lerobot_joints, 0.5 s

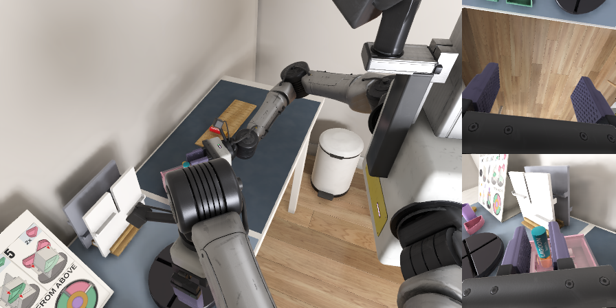R joints 62 52 -88 118 -40 -34 -72, 554 -124 154, 82 58 0, 58 -82 0, 26. L joints 122 63 -94 119 -66 103 40, 402 299 364, 2 0 -100, -32 -95 0, 94. Torso joints 367. Base. Camera 322 538 834, 13 -72 -68, -99 -16 -1
{"right_j1.pos": 61.5, "right_j2.pos": 51.6, "right_j3.pos": -88.2, "right_j4.pos": 117.5, "right_j5.pos": -40.0, "right_j6.pos": -33.8, "right_j7.pos": -72.2, "right_grip.pos": 28, "left_j1.pos": 121.6, "left_j2.pos": 62.6, "left_j3.pos": -94.1, "left_j4.pos": 118.9, "left_j5.pos": -66.2, "left_j6.pos": 103.1, "left_j7.pos": 40.1, "left_grip.pos": 100, "t1.pos": 366.7, "forward.pos": 0.0, "left.pos": 0.0, "turn_left.pos": 0.0}

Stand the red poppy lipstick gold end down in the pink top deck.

{"right_j1.pos": 72.2, "right_j2.pos": 59.2, "right_j3.pos": -94.6, "right_j4.pos": 125.0, "right_j5.pos": -18.8, "right_j6.pos": -37.2, "right_j7.pos": -83.5, "right_grip.pos": 31, "left_j1.pos": 121.6, "left_j2.pos": 62.6, "left_j3.pos": -94.1, "left_j4.pos": 118.9, "left_j5.pos": -66.2, "left_j6.pos": 103.1, "left_j7.pos": 40.1, "left_grip.pos": 100, "t1.pos": 366.7, "forward.pos": 0.0, "left.pos": 0.0, "turn_left.pos": 0.0}
